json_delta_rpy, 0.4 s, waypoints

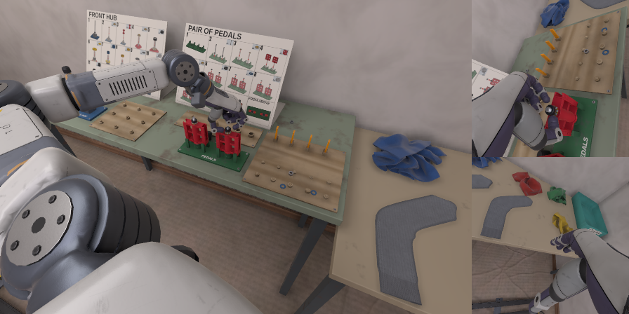R 425 -441 254, 0 0 -100, 100 0 0, 96, tips 15 -12 123, 21 106 124, 4 106 125, -13 107 122, -28 104 102. L 440 458 106, -1 1 -100, -91 42 1, 13, tips 18 -27 107, 17 -67 108, 6 -43 74, -10 -40 66, -21 -39 59. Base. Head 47 46. Camera 104 59 534, 47 51 -72, 74 -68 0

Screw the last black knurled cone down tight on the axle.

{"right": {"position": {"x": 0.4, "y": 0.5, "z": -0.1}, "rotation": {"roll": -0.1, "pitch": 0.0, "yaw": 0.0}}, "left": {"position": {"x": -1.2, "y": 0.4, "z": -0.3}, "rotation": {"roll": -0.4, "pitch": 0.0, "yaw": 40.1}, "thumb": {"thumb_x": 0.0, "thumb_y": 0.1, "thumb_z": 0.0}, "index": {"index_x": 0.0, "index_y": 0.2, "index_z": -0.1}, "middle": {"middle_x": 0.0, "middle_y": -0.8, "middle_z": -0.7}, "ring": {"ring_x": 0.0, "ring_y": 0.0, "ring_z": 0.1}, "little": {"little_x": 0.6, "little_y": -0.1, "little_z": -0.7}}}
